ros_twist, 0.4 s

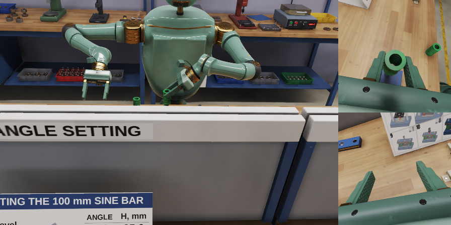R 482 -399 169, 80 -10 -59, -13 -99 0, 80. L 490 -86 190, -2 -76 -64, -100 3 0, 35. Base. Camera 1631 -187 806, -84 8 -53, 7 100 4

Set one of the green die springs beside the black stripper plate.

right_twist: {linear: {x: 0.000, y: 0.000, z: 0.000}, angular: {x: 0.00, y: 0.00, z: 0.00}}
right_gripper: {position: 0.080}
left_twist: {linear: {x: 0.002, y: -0.003, z: -0.035}, angular: {x: 0.00, y: 0.00, z: 0.00}}
left_gripper: {position: 0.025}
cmd_vel: {linear: {x: 0.000, y: 0.000}, angular: {z: 0.000}}
